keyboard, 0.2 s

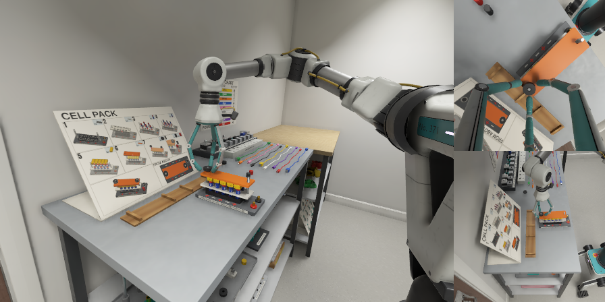R -51 231 623, 0 100 0, -24 0 -97, 38, tips 0 -26 200, 22 12 199, -22 13 199. Base. Camera 325, 1 27 96, 100 -5 0

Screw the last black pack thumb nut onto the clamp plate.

> d1 r13 w9 q4
